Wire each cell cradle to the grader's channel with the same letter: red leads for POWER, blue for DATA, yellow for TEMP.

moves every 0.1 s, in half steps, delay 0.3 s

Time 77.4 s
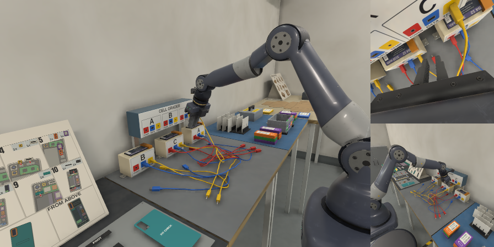C516 R506573490474590534579499562017e574486413

R503548500
R503524500
hold
hold
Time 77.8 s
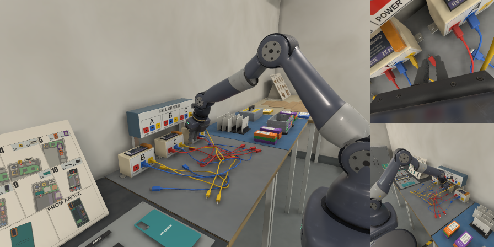C516 R506590490475590535581499559017e569491417

hold
R501504499500488500500
R502510496500474500500
R502512496499468501500
R499512496499466501500
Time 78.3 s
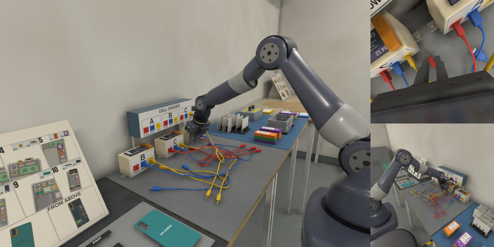C516 R506592490475590535581499559017e569492417

R500514497500470500500
R500514497500474500500
R500518497500484500500
R501524499
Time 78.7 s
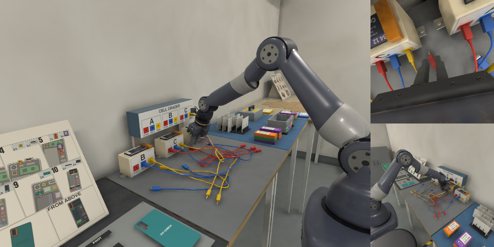C516 R506595489468591528566500575017e570493420

R501518499
hold
hold
R497498503500512503500
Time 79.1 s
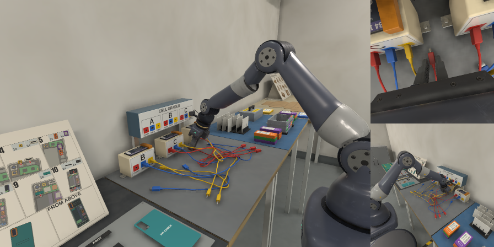C516 R505599489465591524556499583017e569496422

R493498504500524503500
R494498503500518500500
hold
hold
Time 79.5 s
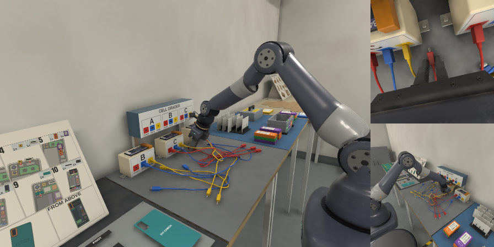C516 R505600489466590526559500580017e569496422

hold
R501498499500500500483
hold
hold
hold
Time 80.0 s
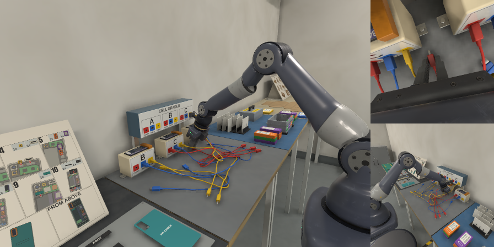C516 R504600490468590528566500575017e568496422

R501488499
R501470499
R501446501
R501422501500496500500
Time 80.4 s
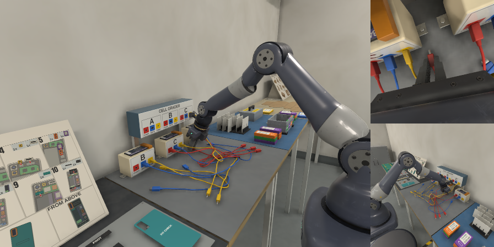C516 R504600490468590528566500575012e568496422

R501406499
R501400499500496500500
R500400500500496500500
R500408503500496500500
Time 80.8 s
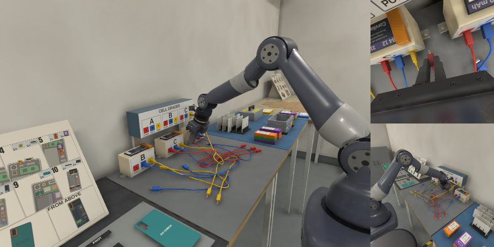C516 R504589490468590528565500576012e571492419

R497422508500496500500
R495450513500496500500
R489476518
R482496522
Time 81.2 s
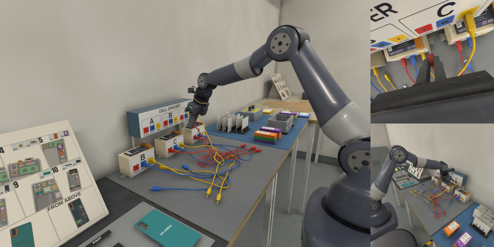C516 R504568490467590527563500578012e575486414

R482506519
hold
hold
hold
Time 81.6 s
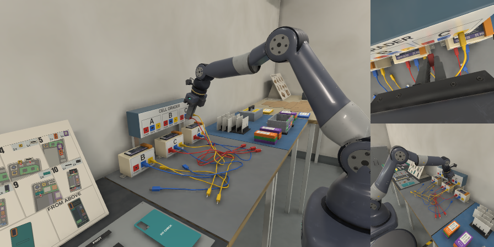C516 R501561494467590526561500579012e574488416

R500498503
R496498504
R493498507
R490496509
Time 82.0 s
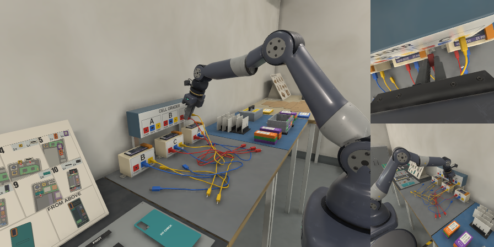C516 R500562495466590526561500579012e573489417

R485498514
R482498516
R478498517
R481498518
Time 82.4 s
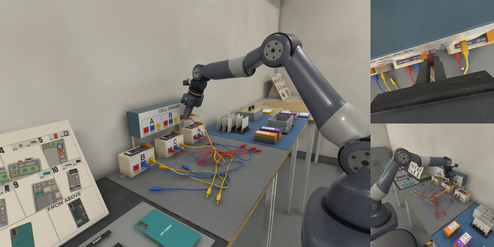C516 R498562497467591526561500579012e572491418

R479498519
hold
hold
R481498518505500506500
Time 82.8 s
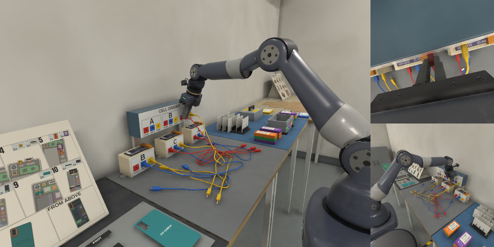C516 R497562498468592524561500579012e569494420

R490498509
R500498503
R501498501
hold
hold
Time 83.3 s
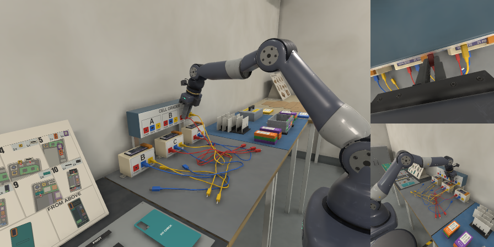C516 R497562498468592524561500579012e570494420

R500498503501500501510
R500498503501500501509
hold
R501498499
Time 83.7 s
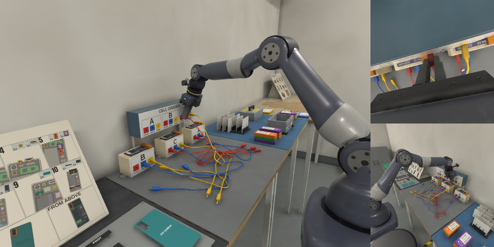C516 R497562498467591526561500579012e570492419

R504496496
R510482491500502500500
R515470481500504500500
R516474461500510500500
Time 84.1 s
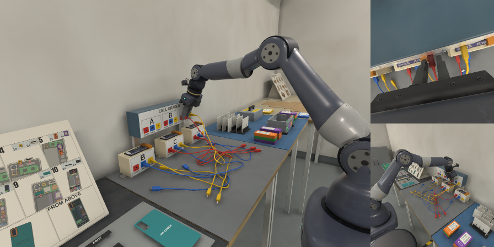C516 R497562498467591526561500579021e571492419

R510488442500518500500
R503500421500524500500
R498510407500528500500
R496514401500530500500
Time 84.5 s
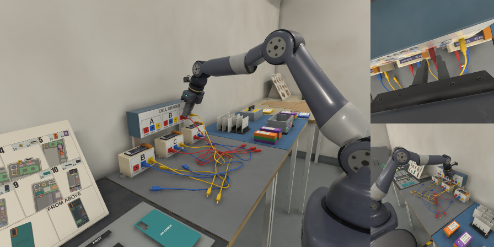C516 R499558493468591527564500577021e573488415

R496516401500530500500
R498518412500528500500
R499520425500524500500
R498526436499520501500
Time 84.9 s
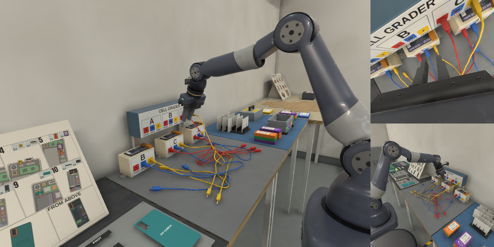C516 R498560474474590533578500562021e576480402

R498532442499520501500
R499540449500520500500
R500546456500518500500
R501552466499512501500
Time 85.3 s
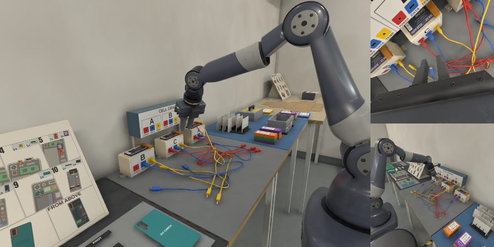C516 R497564457480590538588500547021e575477394

R501560472
R501566480500502500500
R499568487
R500560494
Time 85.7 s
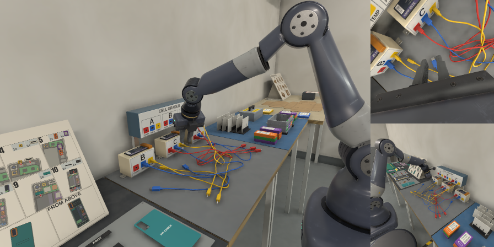C516 R497574447484590540594500535021e572479391

R503544497
R501524499
hold
hold
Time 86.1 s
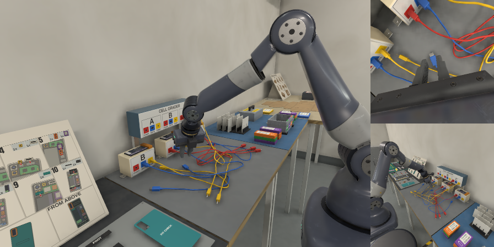C516 R496589444485590540594500535021e565483393

R503496500
hold
hold
hold
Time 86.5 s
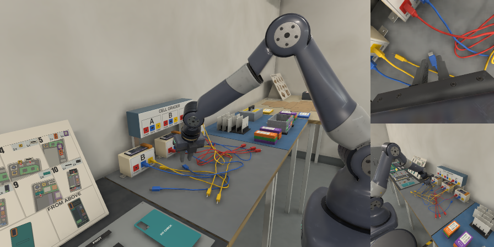C516 R496592444485590540594500535021e564484393

R503498503
hold
hold
hold
R501514499500486500500
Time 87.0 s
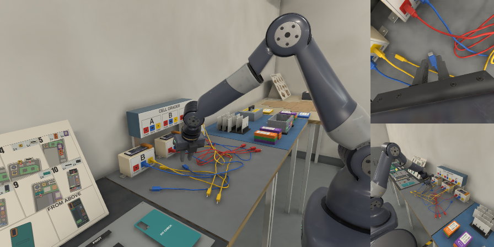C516 R497592444485590540594500535021e564484393

R500530497499474499500
R501536499499480499500
R500534500500490500500
R500522500
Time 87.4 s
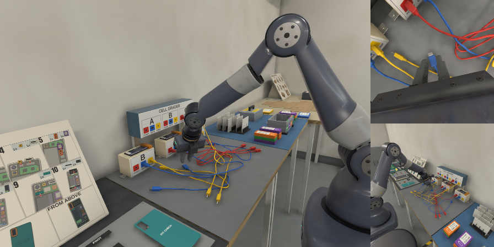C516 R497594444482590539591500541021e564484394

R501506499500498500500
hold
R503498500
R503500500500500500479
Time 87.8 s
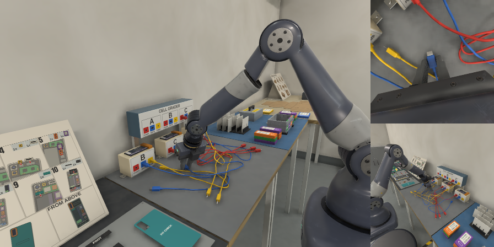C516 R496600444480591537588500547021e561486396

hold
hold
hold
R501496501
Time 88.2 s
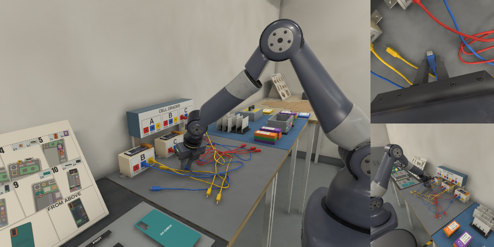C516 R496600444480591537588500548016e561486396

R501478501
R501456501
R503436500501498501500
R503424503500494500500
R504418510500490500500
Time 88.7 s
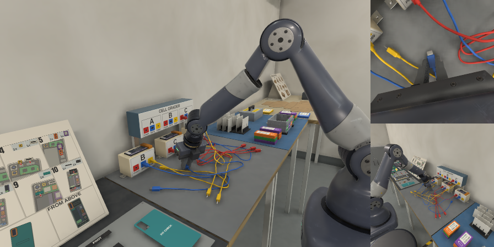C516 R496599444480591537588500548016e562486395

R505422517500488500500
R506432524500488500500
R506438533500488500500
R510444543500488500500
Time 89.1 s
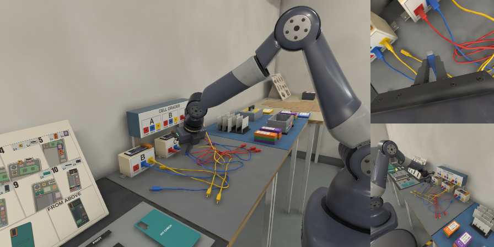C516 R497583445478590537586500552016e570480392

R512450549500488500500
R513458556500488500500
R514464566500488500500
R515472576500488500500
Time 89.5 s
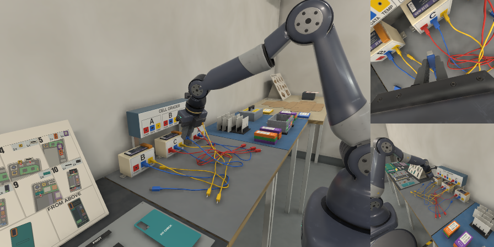C516 R498569452475591534580500560016e577477393

R518476584500486500500
R520482590500484500500
R521482597501484501500
R521484597501484501500
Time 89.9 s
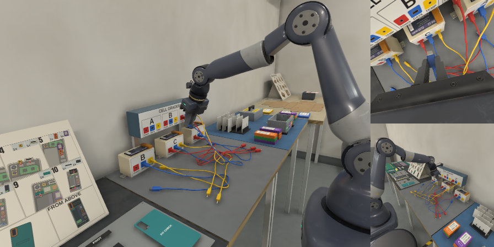C516 R501561466472591532574500567016e579477398

R519486591500484500500
R512496578500488500500
R506508563
R497520541503498500500
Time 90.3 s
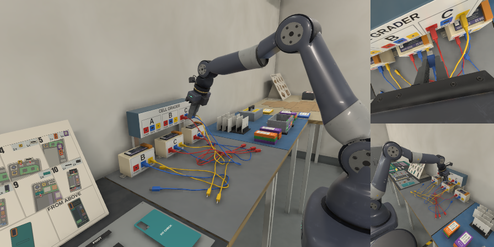C516 R505557487468591528566500575016e578482409

R491526522
R491516508
hold
hold
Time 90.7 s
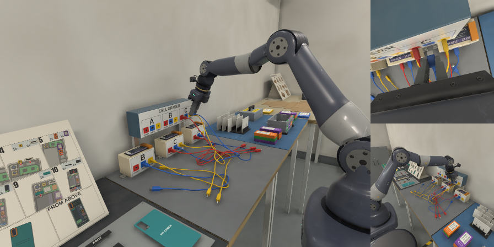C516 R507559501467591526561500579016e576489419

hold
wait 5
R497500500
R494500503497500500500
R491500505
